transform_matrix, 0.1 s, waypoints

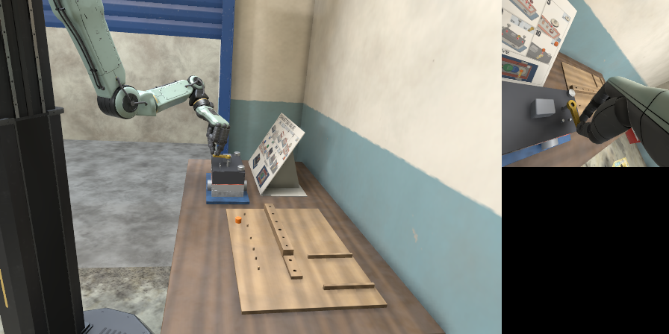R 355 385 982, 2 -23 -97, 92 -37 10, 0, tips 20 45 148, 22 66 150, 8 54 76, -13 52 67. Base. Camera 748 -782 1343, -20 92 -32, 97 23 7
matrix: 0.380 0.925 0.020 0.355 0.902 -0.366 -0.228 0.385 -0.204 0.104 -0.973 0.982; gripper: 0.000; thumb: 0.020 0.045 0.148; index: 0.022 0.066 0.150; middle: 0.008 0.054 0.076; ring: -0.013 0.052 0.067
base: 0.000 0.000 0.000

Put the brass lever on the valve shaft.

matrix: 0.388 0.921 0.020 0.355 0.900 -0.374 -0.226 0.385 -0.200 0.106 -0.974 0.981; gripper: 0.001; thumb: 0.022 0.055 0.145; index: 0.024 0.056 0.146; middle: 0.008 0.053 0.076; ring: -0.013 0.051 0.068
base: 0.000 0.000 0.001
